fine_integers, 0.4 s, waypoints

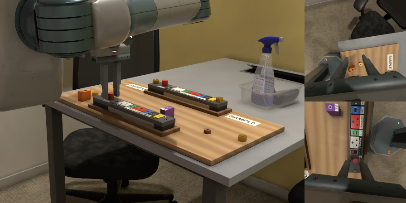R 443 190 78, 0 0 -100, -100 -1 0, 34. L 450 460 165, 0 0 -100, 99 11 0, 56. Camera -299 -988 497, 59 75 -30, 79 -61 2
44303,19007,7797,22276,-22118,34,3397,45049,45992,16476,-20917,-23408,0,5564

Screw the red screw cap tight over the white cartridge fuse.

44277,19053,7792,30452,-7629,42,3397,45055,45977,16475,-20919,-23409,2,5564
